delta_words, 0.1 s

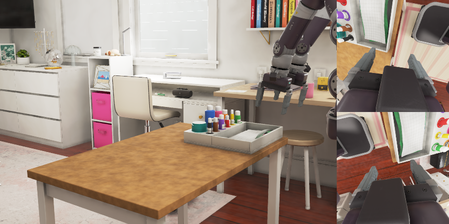R 489 286 1691, -15 98 11, -78 -19 59, 94. L 383 287 1545, -15 98 12, 78 20 -59, 94. Base. Camera 465, 0 19 98, 100 2 0

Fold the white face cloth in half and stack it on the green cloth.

R right 5 up 9 near 3 tipright 1 L right 4 up 8 near 5 tipright 1 B500500500
